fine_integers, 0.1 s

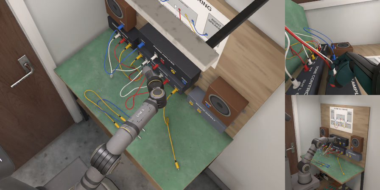R 650 215 245, 64 23 -73, 1 95 31, 0, tips 13 31 91, 16 45 93, 5 38 52. Base. Camera 158 -264 1593, 26 29 -92, 74 -67 0
64976,21465,24513,1503,24262,3803,0,1328,3062,9087,1569,4541,9308,548,3837,5198,0,0,0

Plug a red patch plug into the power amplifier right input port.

65174,21478,24548,1671,24426,3819,0,1535,4066,8582,1757,3536,8689,549,3841,5190,-8,-23,0
